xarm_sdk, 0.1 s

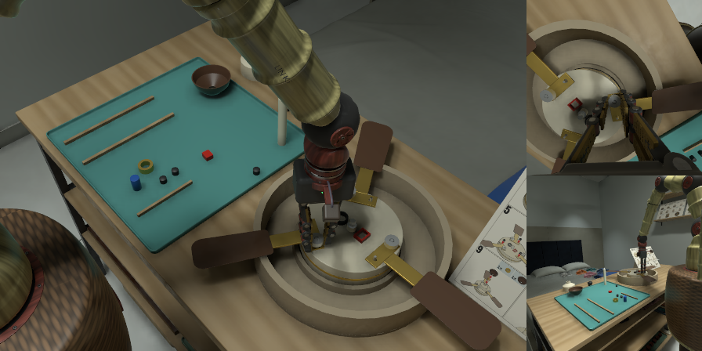R 541 -157 96, 0 0 -100, -85 53 0, 23. Base. Camera 135 -542 868, 40 54 -74, 79 -61 -1
arm.set_servo_cartesian([540.6, -157.3, 96.2, -180.0, -0.1, -121.9])
arm.set_gripper_position(149)
base.move(0.0, 0.0, 0.0)

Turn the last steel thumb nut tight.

arm.set_servo_cartesian([540.2, -157.1, 96.0, -180.0, -0.1, -125.0])
arm.set_gripper_position(0)
base.move(0.0, -0.2, 0.0)
